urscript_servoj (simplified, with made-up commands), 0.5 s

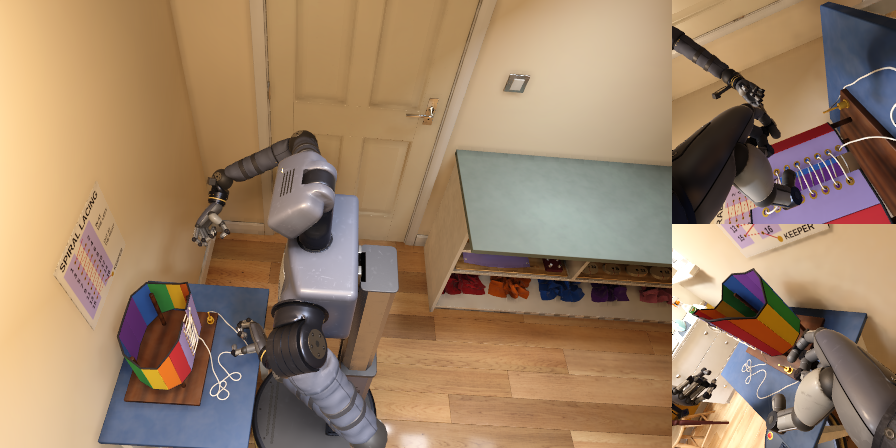R joints 11 69 -40 88 138 -59 -15, 379 -284 253, -48 79 -37, 87 38 -31, 29, tips 16 17 107, 16 77 108, 6 44 74, -10 40 66, -21 39 59. L joints -38 19 -35 115 143 -4 132, 279 10 182, 94 -8 -32, 7 100 -4, 28, tips 16 -17 107, 16 -77 108, 6 -43 74, -10 -40 66, -21 -39 59. Torso joints 920. Base. Camera 46 649 1600, -4 -61 -79, -100 -3 7
right: servoj([0.1934, 1.1974, -0.7011, 1.5303, 2.4161, -1.0326, -0.2588])
right: rq_move(179)
right: set_thumb([0.016, 0.017, 0.107])
right: set_index([0.016, 0.077, 0.108])
right: set_middle([0.006, 0.044, 0.074])
right: set_ring([-0.010, 0.040, 0.066])
right: set_little([-0.021, 0.039, 0.059])
left: servoj([-0.6647, 0.3361, -0.6088, 2.0009, 2.4924, -0.0634, 2.2994])
left: rq_move(180)
left: set_thumb([0.016, -0.017, 0.107])
left: set_index([0.016, -0.077, 0.108])
left: set_middle([0.006, -0.043, 0.074])
left: set_ring([-0.010, -0.040, 0.066])
left: set_little([-0.021, -0.039, 0.059])
set_torso([0.920])
set_base([0.000, 0.000, 0.0000])

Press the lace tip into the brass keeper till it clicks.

halt
